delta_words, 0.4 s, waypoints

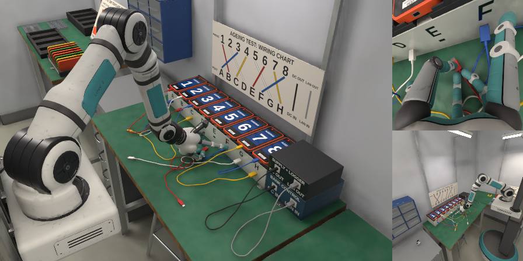R 15 840 1101, 52 70 48, -39 70 -60, 13, tips 0 -14 144, 103 -33 138, 10 13 144, -8 10 143, -104 -34 137. Base. Camera 861, -1 57 82, 100 1 0

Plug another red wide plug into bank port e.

R left 1 down 5 near 3 tipaway 0 close 2t500501500i498500502m498498501r500502501l510503507 B500500500
